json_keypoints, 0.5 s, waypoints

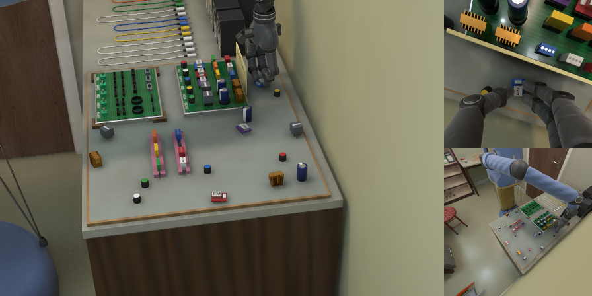R 972 90 38, 0 0 -100, -41 91 0, 13, tips 0 -19 177, 15 17 178, -15 17 178. Base. Camera 878 -1715 1112, -1 81 -59, 100 0 -3
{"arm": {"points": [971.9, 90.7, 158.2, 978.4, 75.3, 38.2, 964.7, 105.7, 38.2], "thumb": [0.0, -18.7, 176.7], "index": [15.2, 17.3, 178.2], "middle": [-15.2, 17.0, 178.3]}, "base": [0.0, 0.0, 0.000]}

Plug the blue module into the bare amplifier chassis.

{"arm": {"points": [972.2, 90.3, 190.8, 975.9, 80.9, 70.8, 967.7, 99.1, 70.8], "thumb": [0.0, -10.2, 173.5], "index": [15.2, 10.2, 175.5], "middle": [-15.2, 10.3, 175.7]}, "base": [-0.1, 0.2, 0.000]}
